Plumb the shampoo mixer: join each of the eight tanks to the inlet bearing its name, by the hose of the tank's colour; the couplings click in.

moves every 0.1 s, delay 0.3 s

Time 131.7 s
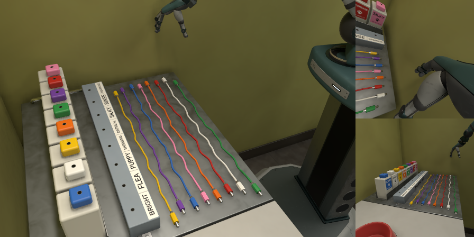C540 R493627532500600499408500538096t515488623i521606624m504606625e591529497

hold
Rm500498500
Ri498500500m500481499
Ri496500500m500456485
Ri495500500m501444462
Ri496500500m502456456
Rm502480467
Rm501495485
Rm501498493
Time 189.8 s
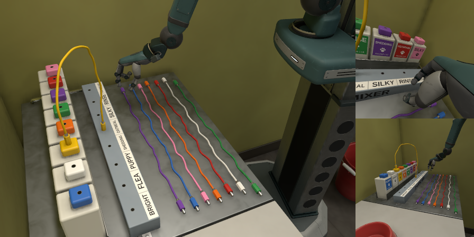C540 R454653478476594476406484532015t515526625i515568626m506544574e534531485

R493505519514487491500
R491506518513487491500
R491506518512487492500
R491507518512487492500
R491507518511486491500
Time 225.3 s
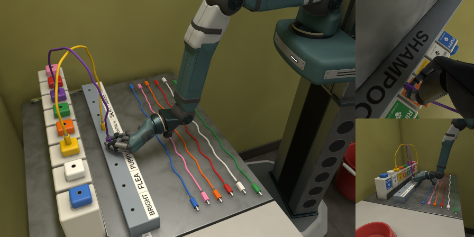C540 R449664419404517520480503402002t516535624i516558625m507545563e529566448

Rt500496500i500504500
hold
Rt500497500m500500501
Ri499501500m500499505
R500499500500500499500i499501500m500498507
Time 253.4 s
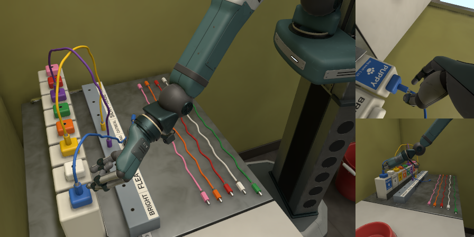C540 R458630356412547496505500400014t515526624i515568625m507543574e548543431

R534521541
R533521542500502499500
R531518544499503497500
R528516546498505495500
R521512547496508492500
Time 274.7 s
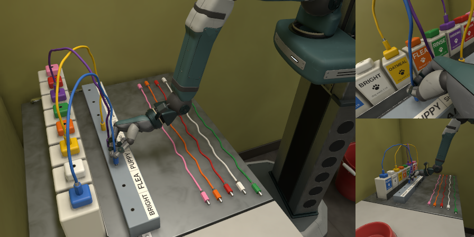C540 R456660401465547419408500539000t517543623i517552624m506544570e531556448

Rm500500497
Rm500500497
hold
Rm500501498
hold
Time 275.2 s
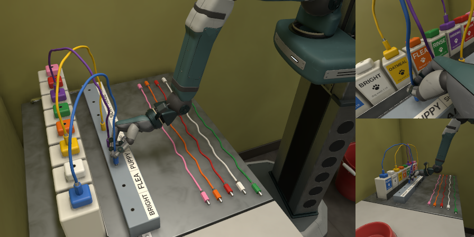C540 R456660401465547419408500539000t517544623i517550624m506544566e531556448

R500501500
R500502500
R500504499
R500506499
R500509500
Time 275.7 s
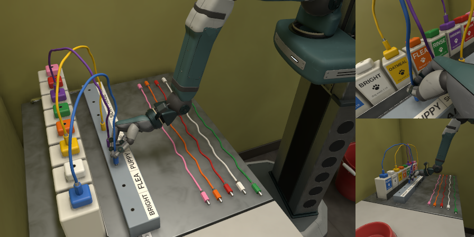C540 R456660401465547419408500539000t517544623i517550624m506545563e531556448

R500512500
R501515500
R502518500
R502520501501500498500
R503522502
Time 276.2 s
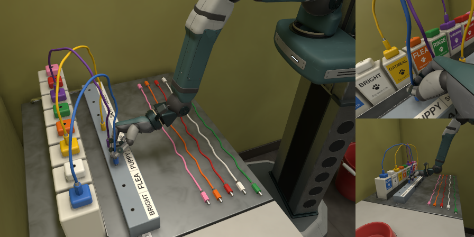C540 R456660401465546419408499539000t518544623i517549624m506545563e531558448

R503524502t495519491
Ri504479489
R504511502t491516493
R504499502
R504490502
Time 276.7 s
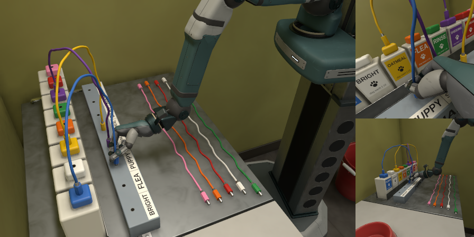C540 R456664400465546419408499539000t528549621i517551624m506545563e531561448

R504490502
hold
hold
hold
hold
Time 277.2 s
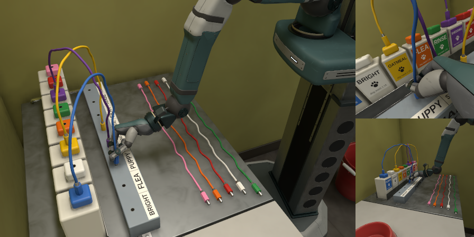C540 R456662400466548419408500539000t526550621i517550624m506545563e531558448

hold
hold
hold
hold
R500499499
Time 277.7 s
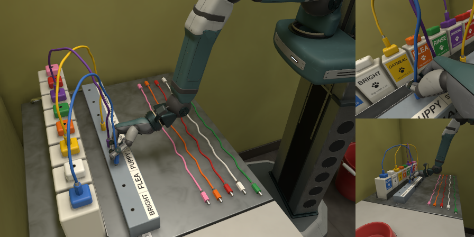C540 R456661400466547419408500539000t526550621i517550624m506545563e531558448

R499501496500499500500
R500503496
R500506498
R501509500500500500500
R501512500
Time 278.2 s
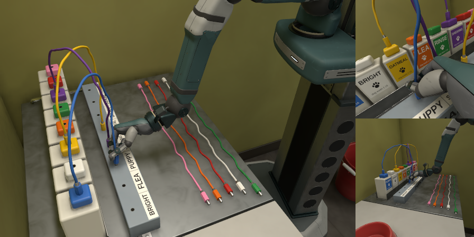C540 R456662399466547419408500539000t526551621i517550624m506545563e531558448

R501516500
R502519500
R503520500
R502519501
R502519499
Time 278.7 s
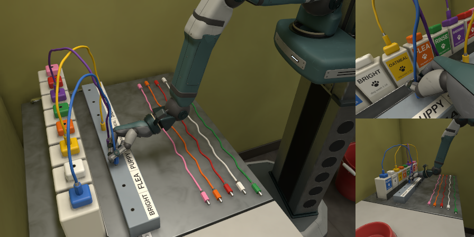C540 R455664399466547419408499538000t528551621i517549623m506545563e531561447

R502519498
R502518498
hold
R504518499
R506518500
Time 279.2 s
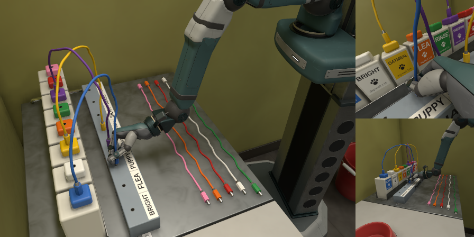C540 R455665399465546419408498538000t530553619i518547623m506545563e531563447

R505518502
R504518504
hold
hold
R502518502
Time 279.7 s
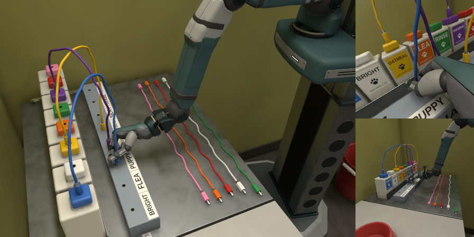C540 R455665399465547419408498538000t530553619i518547623m506545563e531563447

R501518501
R502518500
R504515500
R504501500
R504487500
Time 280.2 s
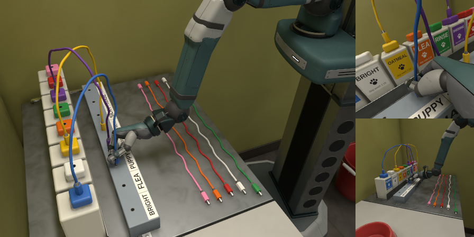C540 R455665399465547419408498538000t531552619i518547622m506545563e530563447

R503486500
R503488501
Ri503486492
hold
hold
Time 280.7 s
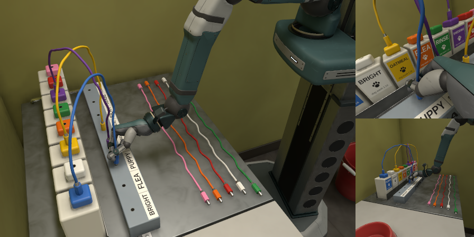C540 R456661399466548419408500538000t528553619i518544622m506545563e531558448

Rt490508496i502490495
Rt489505498i501492497
Rt490508496i502490495
Rt492505497i502491495
Rt492495501i500501499m500499504
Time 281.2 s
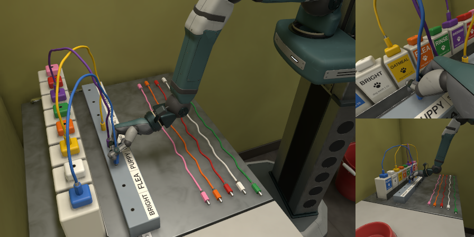C540 R456661399466547419408500539000t528553619i518544622m506545563e532558447

Rt489481505i498514503m500497506
Rt489476506i497520504m500499510
Rt489478505i497519504
Rt490484503i498513502
Ri500504500m500500502
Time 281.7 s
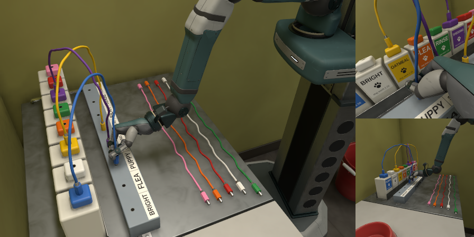C540 R456661399466547419408500538000t527549620i517548622m506543567e532558447

hold
Rt499499500
hold
R500498502
R501494506500501500500
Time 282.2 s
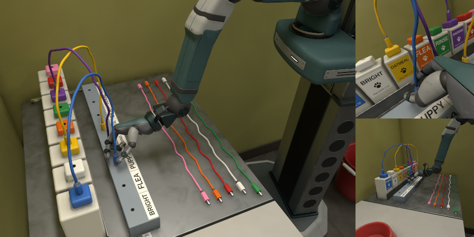C540 R456661399466547419408500538010t516529624i516565625m506543574e532558447

R501492507
R501495505
hold
hold
hold
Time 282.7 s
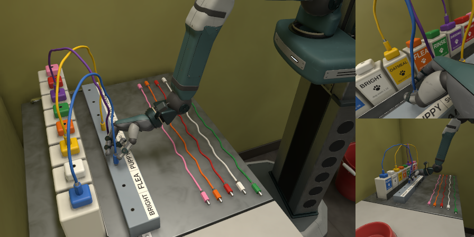C540 R456658401465547419408500539010t515529624i516565625m506543574e532555448

R501499502t500505500i500496500
R502499504499501500500
R501499504
Rt499505500i500496500
Ri500496500
Rt499504500i500496500
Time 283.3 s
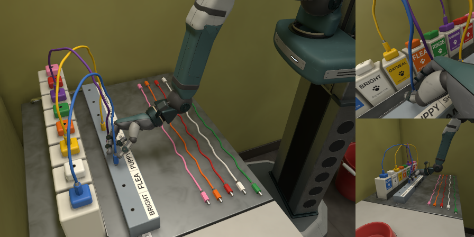C540 R457658402465547419408500540006t516532624i516562625m506543574e532555449

Rt500505500i500496500
Rt500505500i500496500
R499501498t500505500i500496500
R498502495500499500500t500500499i501495500
R499504496t500500499i501494499
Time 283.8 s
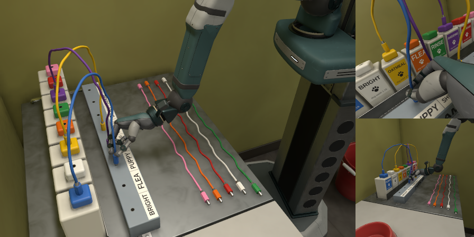C540 R457658402465547419408500540000t515537625i516557625m506543574e532555449

R499505498i501493498
Rt500513496i501490496m500500499
Rt501523492i503482492m500500497
Rt503531487i505475487
Rm500500497
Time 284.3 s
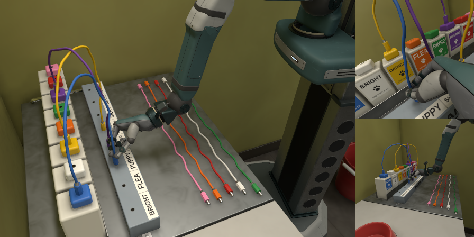C540 R456659401465546419408500540000t516536625i517553626m506543574e532556448

Rm500500497
Rt502526488m500500497
Rm500500497
Rm500500497
Rm500500497
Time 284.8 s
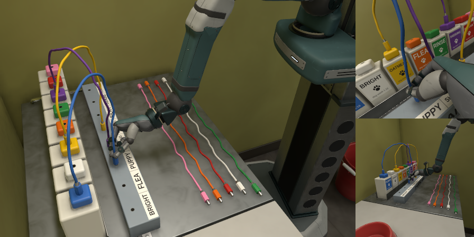C540 R456659401465546419408500540000t516541624i517552625m507544570e532556448

R500503501m500500497
R501504500m500500497
R501506500m500501498
R500508500m500501498
R500510500m500501499
